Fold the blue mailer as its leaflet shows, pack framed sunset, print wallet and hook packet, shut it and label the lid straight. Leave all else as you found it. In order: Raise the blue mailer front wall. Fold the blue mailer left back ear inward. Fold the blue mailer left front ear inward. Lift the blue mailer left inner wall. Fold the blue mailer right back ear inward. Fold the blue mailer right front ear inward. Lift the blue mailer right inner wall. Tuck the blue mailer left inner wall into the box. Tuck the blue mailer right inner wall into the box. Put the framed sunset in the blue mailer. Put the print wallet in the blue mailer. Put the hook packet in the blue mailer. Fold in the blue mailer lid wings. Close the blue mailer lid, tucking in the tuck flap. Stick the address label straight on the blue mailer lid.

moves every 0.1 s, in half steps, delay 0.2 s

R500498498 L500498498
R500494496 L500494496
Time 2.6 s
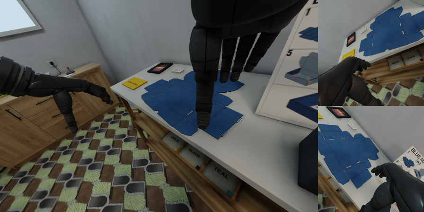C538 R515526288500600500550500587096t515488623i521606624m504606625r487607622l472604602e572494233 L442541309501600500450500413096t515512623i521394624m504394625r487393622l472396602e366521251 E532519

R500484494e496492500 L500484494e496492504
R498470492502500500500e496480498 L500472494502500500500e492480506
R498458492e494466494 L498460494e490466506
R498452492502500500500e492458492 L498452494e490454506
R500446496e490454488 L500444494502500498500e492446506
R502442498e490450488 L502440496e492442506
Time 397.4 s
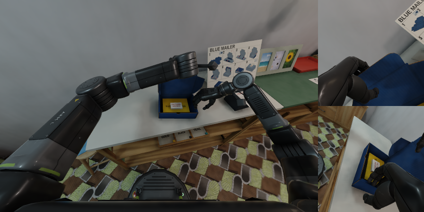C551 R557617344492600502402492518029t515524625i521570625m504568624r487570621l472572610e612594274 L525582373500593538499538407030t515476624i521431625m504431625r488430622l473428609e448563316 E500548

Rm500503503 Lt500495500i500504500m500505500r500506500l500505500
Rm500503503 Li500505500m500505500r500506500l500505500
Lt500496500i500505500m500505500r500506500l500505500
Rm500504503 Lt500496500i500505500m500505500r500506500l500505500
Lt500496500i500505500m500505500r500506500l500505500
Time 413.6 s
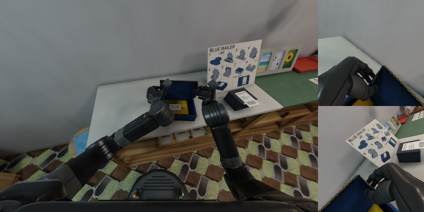C551 R547595355456546577588503548013t516535625i522565626m504562626r488558621l472557609e577627257 L503596357548546575585496448016t516467624i521434627m503440626r487445621l473444609e439616286 E500548

R496494494482462511500t500498500i499499498m500503499r500503500l500505500 L498492494484536491500t500504500i500502497m500497500l500494500
R494494492484464509500t500493500i499504498m500508499r500507500l500508500 L498490494486534493500t500508501i500496499m500492501r500490501l500491500
R494494492486468507500t500496500i500500499m499505500r500504500l500504500 L498490492488532495500t500505501i500498500m500496501r500494500l500496500
R496494492488472505500t500492500i500505499m499509500r500508500l500508500 L498490492490528496500t500509500i500493500m500492500r500491500l500492500
R496494492490474502500t500496500i500502500m500504501r500504500l500504500e534480508 L498492492490524498500t500503500i500498501m500498500r500498500l500498500
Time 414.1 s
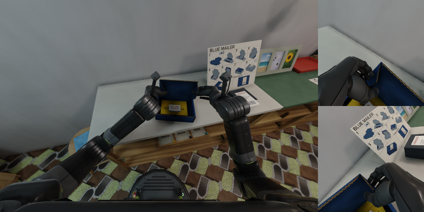C551 R547595353436550558573518566025t515529625i521570624m504568624r488565621l472567609e586623260 L503596355568550554569482430029t515475624i521430623m504433625r487433621l472430609e431615286 E500548

R494494492492478502500t500491500i500506500m500505501r500508500l500508500 L498492492492520498500t500507500i500493501m500493500r500494500l500493500
R496494492492480502500t500496500i500502500m500500501r500504500l500504500 L498494492494518498500t500502500i500497501m500497500r500498500l500497500
R496494492494482500500t500492500i500507500m500505500r500508500l500508500 L498494492494516500500t500507500i500493500m500492500r500492500l500493500
R496494492494484500500t500497500i500503500m500501500r500503500l500503500 L498494494494516500500t500502500i501498501m500498500r500498500l500496500
R496494492494486500500t500493500i500507501m501506500r500507500l501504500 L498492492494514500500t500507500i501494500m500494500r500493500l500494500
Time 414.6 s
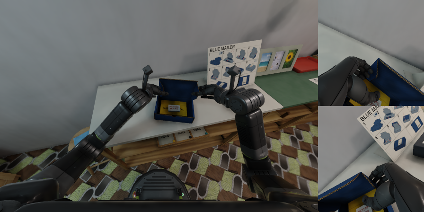C551 R546593351425552540559525577045t515519625i521579624m504578625r488575621l472577609e593618262 L504594352578552536554475420048t515484625i521419625m504424625r487424621l472421610e426613287 E500548

R496494492494486500500t500489500i499511500m501511500r500510500l501507500 L500494492494512500500t500511500i501490500m500490500r500490500l500491499
R496490496488492507500t500484500i499517500m501517499r500515500l501511499 L498490496488508495500t500515500i500484499m500485500r500485500l500488497e496488510
R498488502477498517500t500497500i500504500m500505500r500501500l500505500 L498488502475502485500t500501500i500496500m500498500r500498500l500499500e505488514
R500484508469502523500t500498500i500503500m500504500r500502500l500502500 L496484508467498479500t501502500i500497500m500498500r500498500l500499499e515490515
R500482508467502526500t500495499i501502500m500506499r500506500l499506498 L496482508463498480500t500504500i500496500m500495500r500495500l500494498
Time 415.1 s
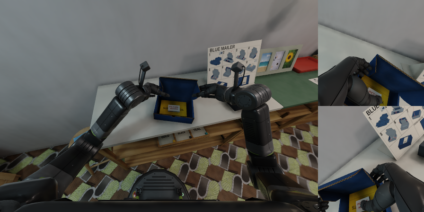C551 R546592349420553529550530581073t515506625i520595625m505592625r488589622l473589609e596615265 L504593350581553524545470416074t514497625i521405625m504411626r487410622l472408608e424611288 E500548

R500480508467502524500t500489500i501506500m500511499r500513500l499509496 L496480508463498482500t500509499i500491499m500490499r500490500l500492497
R500480508465502524500i501506500m500509499r500511499e506470542 L496482508463498482500l500493497e513482521
R500480508465504522500m499501500r500507499e520460535 L496482510463496482500i500497500m500496500l499494498e499472526
R502482510467506520500i500500501m500495501e527458529 L496484510463494484500t500501500i500501500e489468527
R501484512467512520500i500497501m500493502e525460525 L497484512465490486500i501503501e491466526
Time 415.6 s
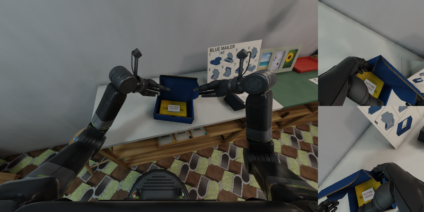C551 R546588350412544517542560568094t515495625i521603624m504605624r487601621l472596607e594610275 L504588352589544512539440430091t515504624i521395624m504402625r487402622l473404607e428608292 E500548

R501486514467516518500i500495501m500493502r500498501e523462523 L499486512465486486500i501504501e501474522
R499486512467518518500i500499500m500493501r500496501e521462521 L499486514465482488500i501505501e503476520
R501488514469518515500e519462521 L499488514465482488500i500506501l500501500e501474520
R499488514469516515500m500494500e517462521 L499486514465482490500i500506501e505474520
R499486514467516514500r500499500e515458523 L499488514465484490500i500505502l500499500e505472520
